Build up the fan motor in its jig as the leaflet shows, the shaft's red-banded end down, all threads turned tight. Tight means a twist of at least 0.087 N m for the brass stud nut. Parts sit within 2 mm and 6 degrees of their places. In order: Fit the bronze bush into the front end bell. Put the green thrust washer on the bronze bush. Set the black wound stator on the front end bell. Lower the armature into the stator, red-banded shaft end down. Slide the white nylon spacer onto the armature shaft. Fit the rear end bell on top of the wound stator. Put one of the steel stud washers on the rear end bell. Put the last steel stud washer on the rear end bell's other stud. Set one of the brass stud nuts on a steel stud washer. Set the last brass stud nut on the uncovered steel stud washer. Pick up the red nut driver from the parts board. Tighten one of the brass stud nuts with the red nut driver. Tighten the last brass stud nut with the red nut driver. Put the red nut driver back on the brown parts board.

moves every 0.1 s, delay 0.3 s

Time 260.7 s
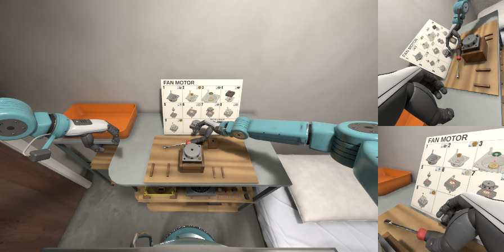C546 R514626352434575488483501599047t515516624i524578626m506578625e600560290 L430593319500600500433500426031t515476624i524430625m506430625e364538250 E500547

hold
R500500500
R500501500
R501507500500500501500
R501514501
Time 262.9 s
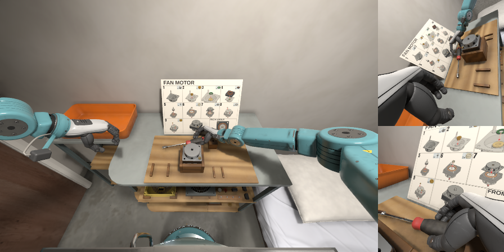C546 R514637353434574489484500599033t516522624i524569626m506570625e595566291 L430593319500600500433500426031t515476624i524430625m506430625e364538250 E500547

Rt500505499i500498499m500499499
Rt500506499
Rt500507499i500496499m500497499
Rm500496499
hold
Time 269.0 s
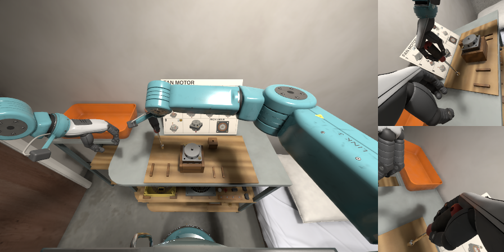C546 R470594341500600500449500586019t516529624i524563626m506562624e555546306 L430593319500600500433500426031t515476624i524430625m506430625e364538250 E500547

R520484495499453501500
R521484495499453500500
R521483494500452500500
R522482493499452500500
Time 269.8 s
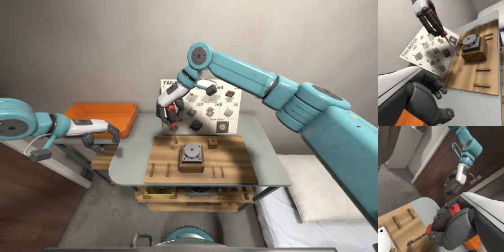C546 R488579336499600500405499469019t516529624i524563626m506562624e566545306 L430594320500600500433500426031t515476624i524430625m506430625e364538250 E500547

R510496496500488499500
R505499498500495499500
Re499496501
hold
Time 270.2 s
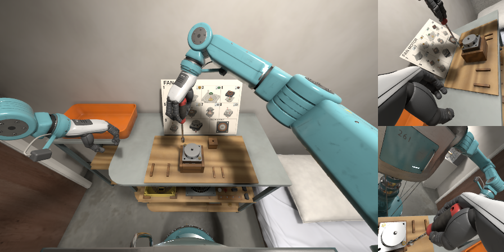C546 R496573333499600499430499429019t516529624i524563626m506562624e560541306 L430594320500600500433500426031t515476624i524430625m506430625e364538250 E500547

hold
R500502500498500499500
R500504500496500499500
R499507500
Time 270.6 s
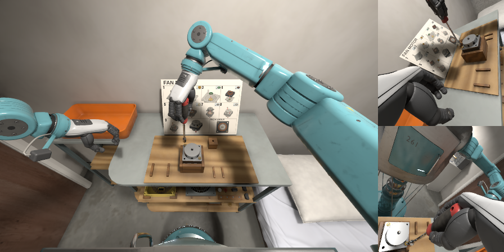C546 R497572332500600499433499425019t516529624i524563626m506562624e560540306 L430593320500600500433500426031t515476624i524430625m506430625e364538250 E500547

R500508500
R500507500
R500504500
Rt500513497i498491497
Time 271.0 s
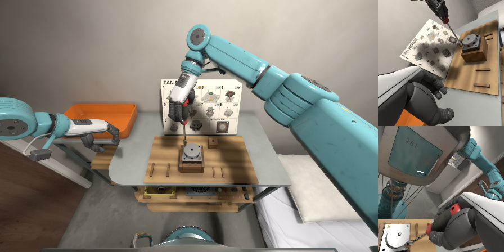C546 R497574332501600496433497425019t516529624i524563626m506562624e558541306 L430593319500600500433500426031t515476624i524430625m506430625e364538250 E500547

R500500500
hold
hold
R501501501
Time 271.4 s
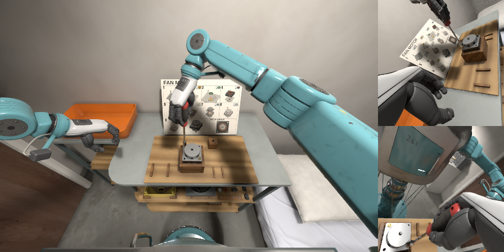C546 R497576332501600496433497426019t516529624i524563626m506562624e558542306 L430593319500600500433500426031t515476624i524430625m506430625e364538250 E500547

R501502502
R502503502
R501503500
R501503500500512500500
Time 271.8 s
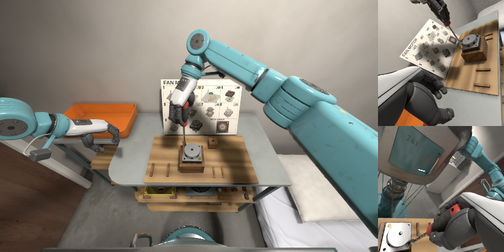C546 R497576332501600496433497426019t515529624i523562625m506562624e558542306 L430593319500600500433500426031t515476624i524430625m506430625e364538250 E500547

R501503501500532500500
R502502501500548500500
R503502501500554500500
R502503500499554500500
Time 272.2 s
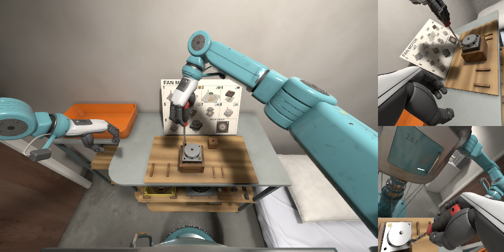C546 R498577333500600496429497430018t515529624i523562625m506562624e561543306 L430593320500600500433500426031t515476624i524430625m506430625e364538250 E500547

R502502499499554501500
R502502498500554501500
R501503498500554501500
R500503498500554501500t503514496m500495498
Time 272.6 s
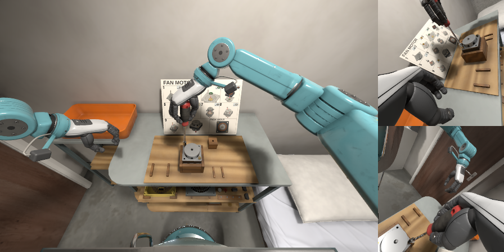C546 R498577333499600497400498494018t514529624i523562625m506562624e581546303 L430593320500600500433500426031t515476624i524430625m506430625e364538250 E500547

R500502498499554500500
R500502498500554500500
R500503499500554500500
R500503499500555500500
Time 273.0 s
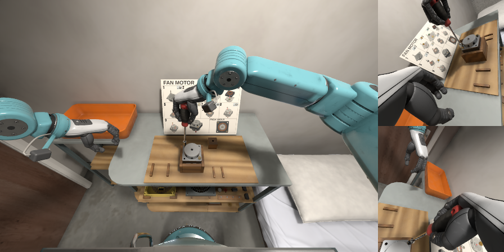C546 R499577333496600499425498566018t514529624i523562625m506562624e589542300 L430593320500600500433500426031t515476624i524430625m506430625e364538250 E500547

R500503499500555500500
R499502498501554500500
R499503498500554499500
R499503498500554499500
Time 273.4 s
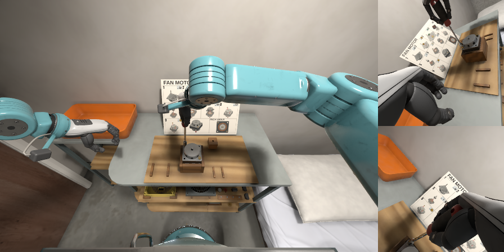C546 R499577333495600501493498600018t515529624i523562625m506562624e576539305 L430593320500600500433500426031t515476624i524430625m506430625e364538250 E500547

R499502499500555499500
R499502499500555499500
R499502500500555499500
R499502500500554499500
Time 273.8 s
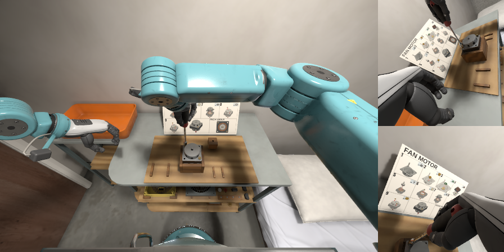C546 R498577332498600504564498576018t515529624i523562625m506562624e555533306 L430593320500600500433500426031t515476624i524430625m506430625e364538250 E500547

R499502500500554500500
R499502500500554500500
R499502500500540500500
R498502500500519501500
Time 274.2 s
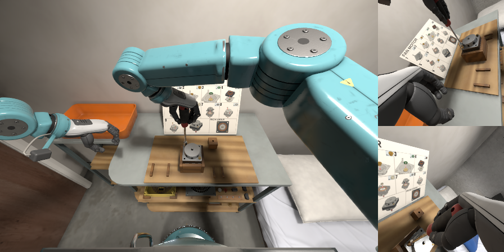C546 R498577332502600504600497508018t515529624i523562625m506562624e537521301 L430593320500600500433500426031t515476624i524430625m506430625e364538250 E500547

hold
hold
R500502500
R500499500
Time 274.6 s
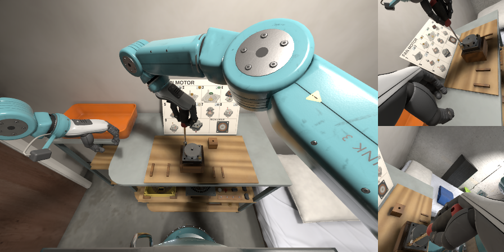C546 R498577332503600502589498455018t515529624i523562625m506562624e526520296 L430593320500600500433500426031t515476624i524430625m506430625e364538250 E500547

R501499501
R501499502501490499500
R501499501500469499500e515489504
R501499500500451499500e529490511
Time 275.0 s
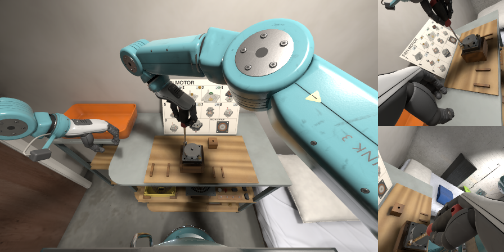C546 R498577332503600502589498454018t515529624i523562625m506562624e526520296 L430593320500600500433500426031t515476624i524430625m506430625e364538250 E500547

R502500500500444500500e542498516
R501500501500443500500e545507517
R501499502500443500500e546506514
R500499502500443500500e544495507
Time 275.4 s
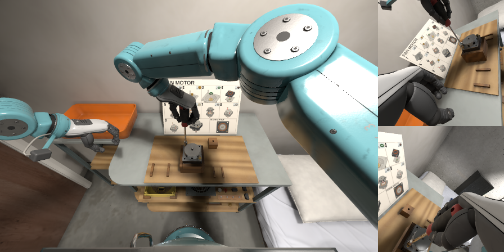C546 R499577332503600503600497492018t516529624i523563625m506562624e532517298 L430594320500600500433500426031t515476624i524430625m506430625e364538250 E500547

R501499501499443500500e546488502
R501500501499443500500t500513496
R500500502499444500500
R500501501499444500500
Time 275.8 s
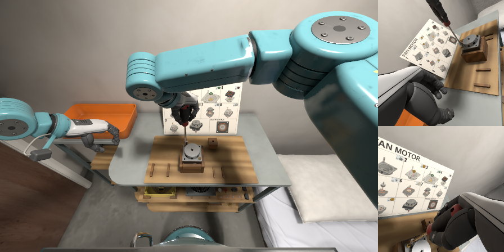C546 R499577333499600504573498569018t516529624i523563625m506562624e551517303 L430593320500600500433500426031t515476624i524430625m506430625e364538250 E500547

R499500501499443500500
R500500501499445500500
R500501501499449500500e533515494
R499500502499452500500
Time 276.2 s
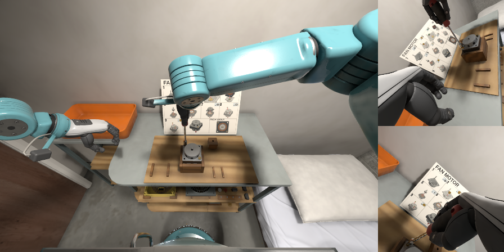C546 R498577333497600501499499600018t515529624i523562625m506562624e573517302 L430594320500600500433500426031t515476624i524430625m506430625e364538250 E500547

R498500502499454501500
R498500501499455501500
R499500501500455500500e494517505
R499500500500454500500
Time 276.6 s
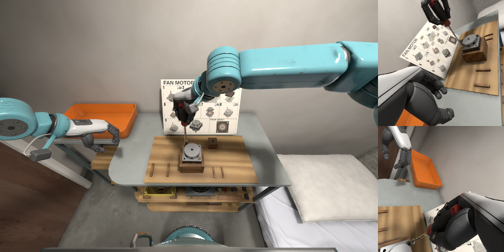C546 R498577333498600498430500572018t515529624i523562625m506562624e587524299 L430594320500600500433500426031t515476624i524430625m506430625e364538250 E500547

R498500500500452500500
R498500499500448500500
R498500498500445500500e449510511
R498500498500449500500
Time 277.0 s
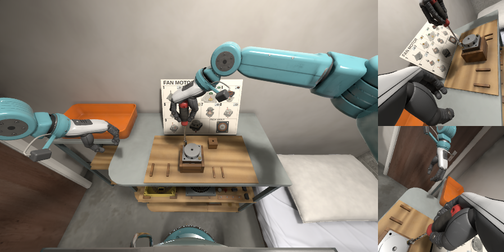C546 R498577334499600496401500515018t515529624i523562625m506562624e585532301 L430594320500600500433500426031t515476624i524430625m506430625e364538250 E500547

R499500498500457500500
R500500499500474499500
hold
hold
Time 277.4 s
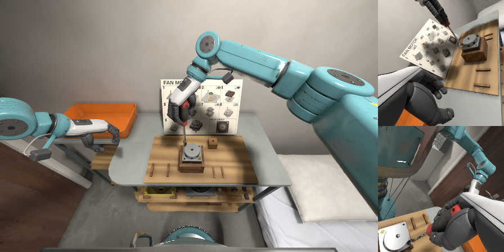C546 R497577333501600496418499443018t515529624i523562625m506562624e567537306 L430593320500600500433500426031t515476624i524430625m506430625e364538250 E500547

Rt502513496m500494497
hold
R501503500
R502505500500503500500
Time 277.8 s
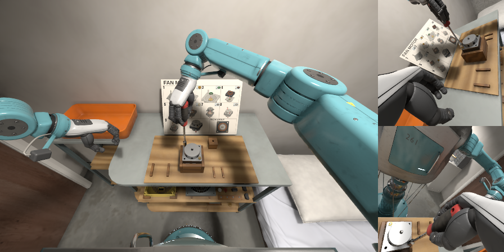C546 R497577333503600496433499426018t515529624i523562625m506562624e559537306 L430594320500600500433500426031t515476624i524430625m506430625e364538250 E500547

R503505500500522500500
R503505501501542499500
R504503501501552500500
R503503500500554500500
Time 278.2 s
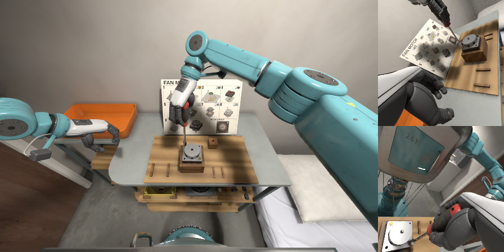C546 R498577333503600496432499427018t515529624i523562625m506561623e560538306 L430594320500600500433500426031t515476624i524430625m506430625e364538250 E500547

R502503500500555501500
R502502499501555501500
R502502498500554501500
R501502497500554501500
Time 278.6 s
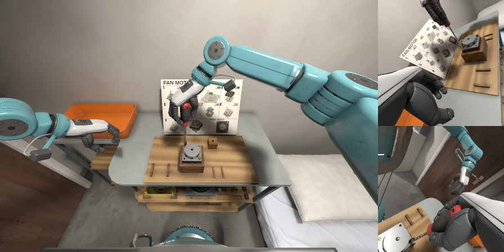C546 R498577333501600497401501486018t515528624i523562625m506561623e580538303 L430594320500600500433500426031t515476624i524430625m506430625e364538250 E500547

R501502497500554500500
R500502498501555500500
R500503499501555500500
R500502498501555500500
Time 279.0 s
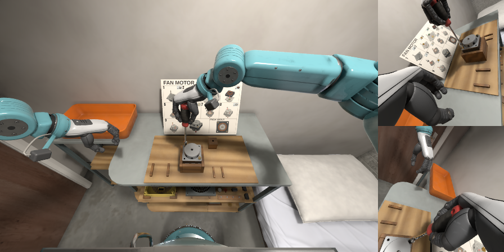C546 R499577333498600498420500560018t515528624i523562625m506561623e589529299 L430594320500600500433500426031t515476624i524430625m506430625e364538250 E500547

R499502498501555500500
R499502499501555500500
R499502499501554500500
R499502498501554499500
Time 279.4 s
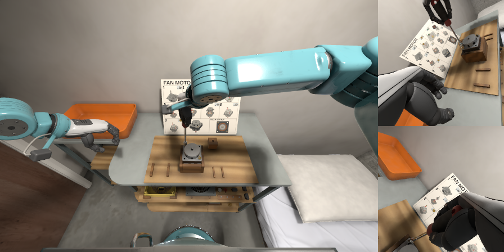C546 R499578332497600500485500599018t515528624i523562625m506561623e578524302 L430594320500600500433500426031t515476624i524430625m506430625e364538250 E500547

R498502498501555499500
R498503498501555499500
R498503499500554499500
R499502500501554499500
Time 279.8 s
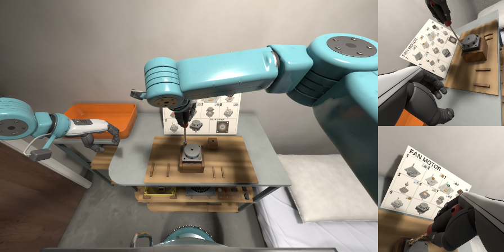C546 R499578332498600503559499581018t515528623i523562625m506561623e557525305 L430594320500600500433500426031t515476624i524430625m506430625e364538250 E500547

R499502500501555499500
R498502501501551500500
R498501501501533500500
hold
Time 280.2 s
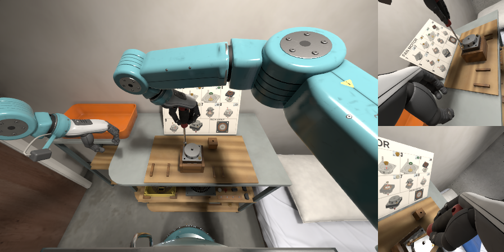C546 R498578332502600504599498515018t515529623i523562625m506561623e539521302 L430593320500600500433500426031t515476624i524430625m506430625e364538250 E500547

R500501500500503500500
hold
hold
R501498500500500501500
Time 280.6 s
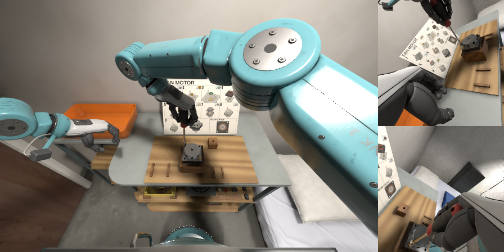C546 R498578332504600503594497467018t515529623i523562625m506561623e528520297 L430594320500600500433500426031t515476624i524430625m506430625e364538250 E500547

R503497500500496501500
R504498501499477501500e519493506
R502500501499456500500e529499512
R501499501499445500500e537502514
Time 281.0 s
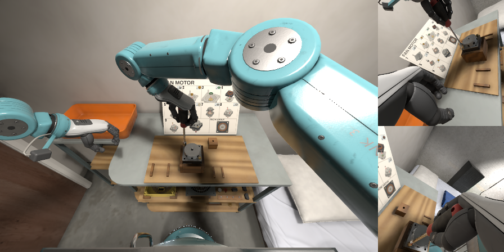C546 R498577332503600503594498466018t515529623i523562625m506561623e529520297 L430594320500600500433500426031t515476624i524430625m506430625e364538250 E500547

R501499501500443500500e542503513
R501499501500443501500
R500499501499444500500e544486503
R500499501499444500500
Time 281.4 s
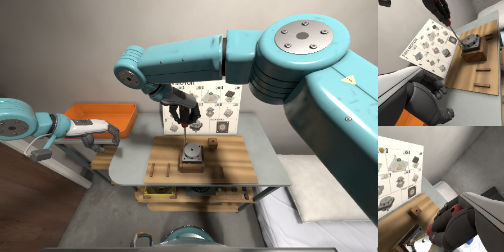C546 R499577332501600503598499519018t515529623i523562625m506561623e539519301 L430594320500600500433500426031t515476624i524430625m506430625e364538250 E500547

R500500500499443500500
R501502501499443500500
R500501502499443500500
R500500501499443500500
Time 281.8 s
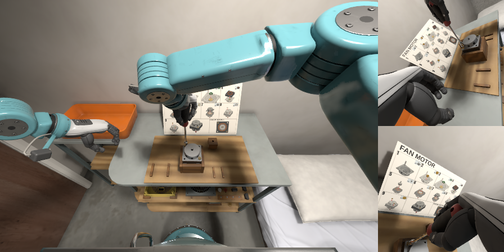C546 R499577333498600502553499585018t515529623i523562625m506561623e558516303 L430594320500600500433500426031t515476624i524430625m506430625e364538250 E500547

R499500500499444500500
R499500501499448501500e531514494
R499500502499452501500
R499500502499455500500
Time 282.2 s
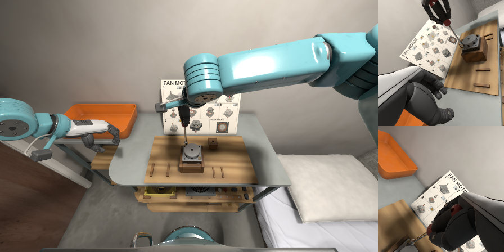C546 R499577333498600499472500596018t515528623i523562625m506561623e579520301 L430594320500600500433500426031t515476624i524430625m506430625e364538250 E500547

R499500501499456500500
R499500500499455500500e491518506
R499500500500452500500
R498500500500448500500
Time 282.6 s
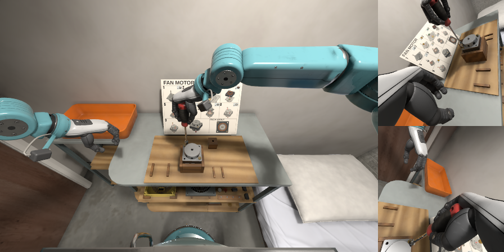C546 R498577333500600497416501554018t515528623i523562625m506561623e588526299 L430594320500600500433500426031t515476624i524430625m506430625e364538250 E500547

R498501499499445500500
R498500498499444500500e446507510
R499499498500454500500
R499499499501468500500
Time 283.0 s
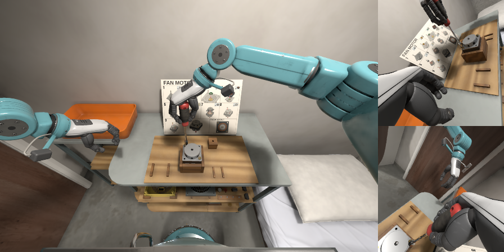C546 R498577333502600497401501488018t515529623i523562625m506561623e581535303 L430594320500600500433500426031t515476624i524430625m506430625e364538250 E500547

R500500499501482500500
R500500500500493499500
hold
hold
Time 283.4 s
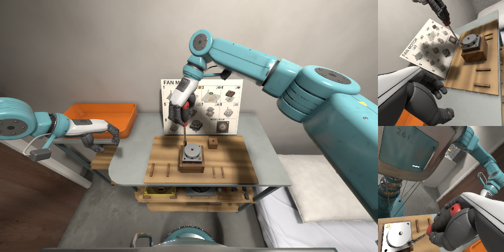C546 R498576332502600497428500430018t515528623i523562625m506561623e562537306 L430593319500600500433500426031t515476624i524430625m506430625e364538250 E500547

hold
R501501499
R501503498
R501505498
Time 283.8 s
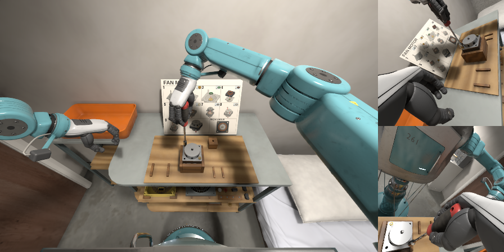C546 R497577332503600497433500426018t515529623i523562625m506561623e560537306 L430593319500600500433500426031t515476624i524430625m506430625e364538250 E500547

R500505499500501500500
R500506501501518500500
R500505502501539499500
R502503502500551500500
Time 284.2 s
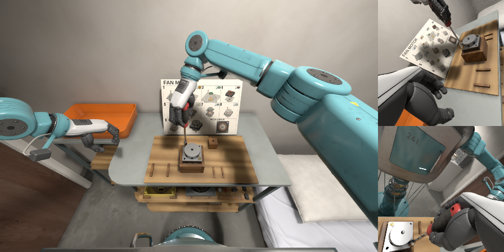C546 R498577332503600498433501426018t515529623i523562625m506561623e560537306 L430593319500600500433500426031t515476624i524430625m506430625e364538250 E500547

R502503502500554500500
R501502501501554500500
R500502501501554501500
R501503501500555501500
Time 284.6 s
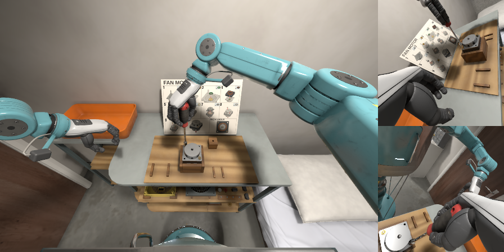C546 R497578332503600498407502463018t515528623i523562625m506561623e574538305 L430593320500600500433500426031t515476624i524430625m506430625e364538250 E500547

R502503500500555501500
R501503500501554500500
R501502500501554500500
R501502500501555500500
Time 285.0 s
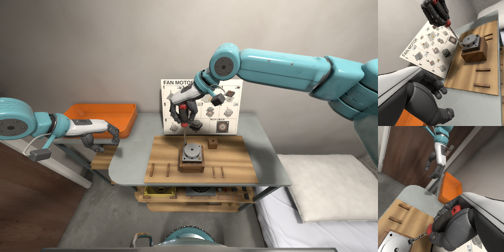C546 R498578333501600497408502540018t515528623i523562625m506561623e587531300 L430593320500600500433500426031t515476624i524430625m506430625e364538250 E500547

R501503501501555500500
R501503500501555500500
R502502500501555500500
R502502500501555499500
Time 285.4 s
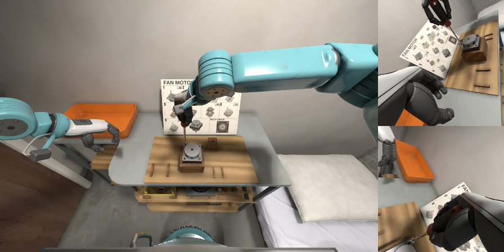C546 R498578333498600498463501593018t515528623i523562625m506561623e581523301 L430593320500600500433500426031t515476624i524430625m506430625e364538250 E500547

R501503499501554499500
R500503498501554499500
R501502498501555499500
R501503498500555499500
